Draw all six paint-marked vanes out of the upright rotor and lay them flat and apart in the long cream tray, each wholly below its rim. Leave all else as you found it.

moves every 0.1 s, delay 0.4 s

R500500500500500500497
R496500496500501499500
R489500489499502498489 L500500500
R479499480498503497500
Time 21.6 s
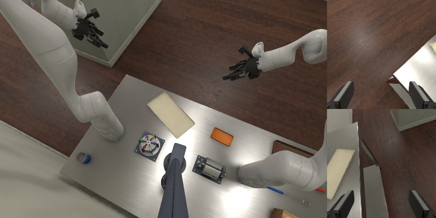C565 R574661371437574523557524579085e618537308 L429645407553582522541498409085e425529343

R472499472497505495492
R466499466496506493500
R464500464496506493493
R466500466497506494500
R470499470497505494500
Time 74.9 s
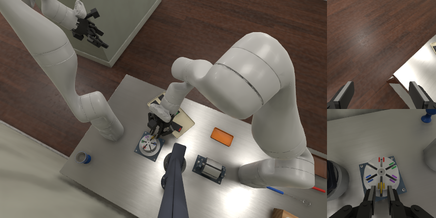C565 R490678300463583457424500565020e529551285 L429645408553582522541498409085e425529343

R500500500
hold
hold
hold
R500499500
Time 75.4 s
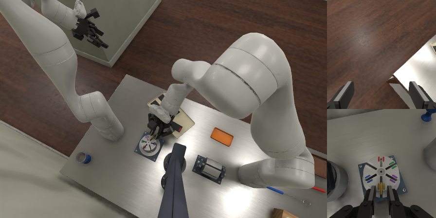C565 R490678300463583458425500566005e529551285 L429645408553582522541498409085e425529343

R500495500
R500489500
R500481500
R500474500
R499468500e515485486
R502468501501499500500e516485487
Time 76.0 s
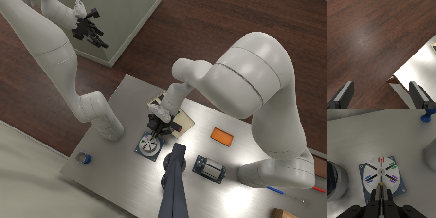C565 R490675300463583458425500566003e530549285 L429645408553582522541498409085e425529343

R512478508504498504500e521485495
R522490514506497509500
R525501516506498510500e524490515
R523506514506498509500e524492519
R523508513507497509500e523494521
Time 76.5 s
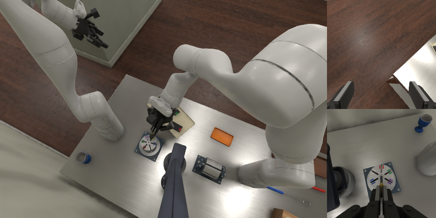C565 R492660302461583460424496565003e540541279 L429645408553582522541498409085e425529344

R521508513507498509500e522496522
R519509512506498508500e519499523
R519509512506498508500e518501524
R519510512506498508500e517503526
R518510511505498508500e517505528
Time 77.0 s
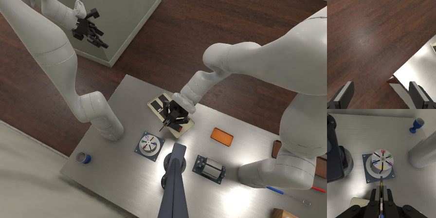C565 R505663310448579468424473559003e553537290 L429645408553582522541498409085e425529343

R518510511505498507500e518507529
R518511510505498508500e519508530
R517511510506498508500e521511533
R517511511506498508500e523513533
R517512511505498508500e525515534
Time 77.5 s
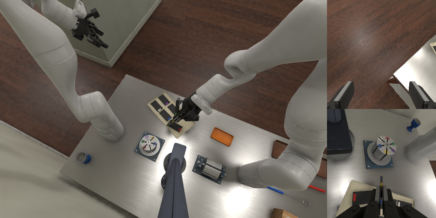C565 R515669316437574474427456552003e563539304 L429645408553582522541498409085e425529343

R517513511505498508500e529519537
R517514510506497509500e534522537
R516514509506498508500e537524535
R512513507505498507500e532522529
R507511504503499505500e520518520
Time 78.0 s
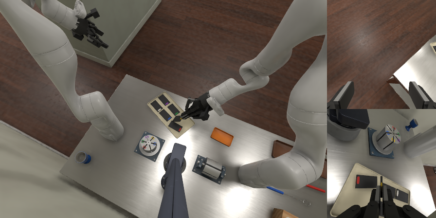C565 R524675322428566479432441544003e573544319 L429645408553582522541498409085e425529343

R503506502501500502500
hold
hold
hold
R500504500
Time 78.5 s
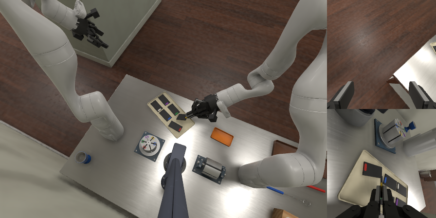C565 R530682325421558482439429536003e590557337 L429645408553582522541498409085e425529343

R500509499
R500510499
R500509500500500500514
R500505500
hold
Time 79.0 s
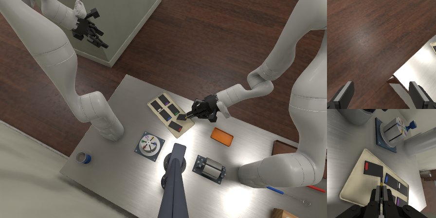C565 R530684325421559481439429536003e590558338 L429645408553582522541498409085e425529343

R500500500
R501501500
R503506497
R505512494
R505514493
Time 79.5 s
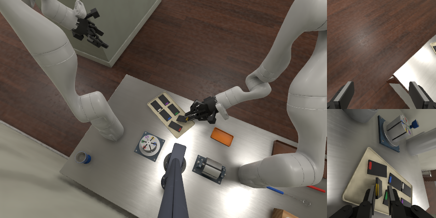C565 R530686325421559481439429536020e590561341 L429645408553582522541498409085e425529343

R504512494
R505506495
R506498495
R506487496
R506478497500500500519e501476482
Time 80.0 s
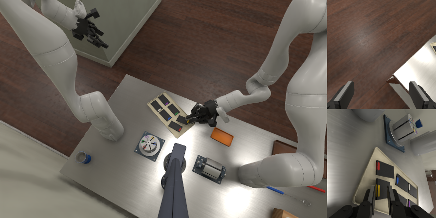C565 R532692323421559481439429536020e592567345 L429645408553582522541498409085e425529343

R505468498e499466471
R502459497500500500540e499459461
R501457499e498458456
R500460499500500500519
R500469500
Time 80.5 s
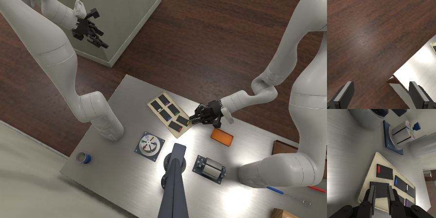C565 R536682320421558482439429536032e594557338 L429645408553582522541498409085e425529343

R499479500
R499490500
hold
hold
R500500501
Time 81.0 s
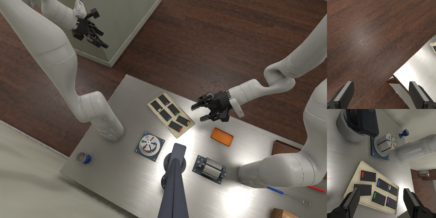C565 R536664320421559483439429536071e594541319 L429645408553582522541498409085e425529344

hold
hold
hold
hold
hold
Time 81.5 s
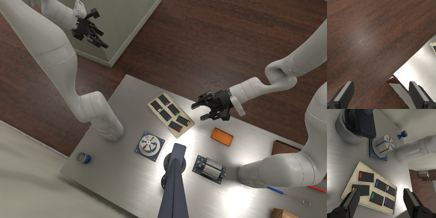C565 R536663320421559482439429536071e594539316 L429645408553582522541498409085e425529343

hold
hold
hold
hold
hold
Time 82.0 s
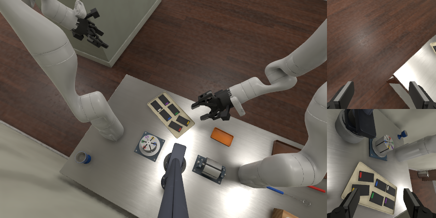C565 R536663320421559482439429536071e594539316 L429645408553582522541498409085e425529343

hold
hold
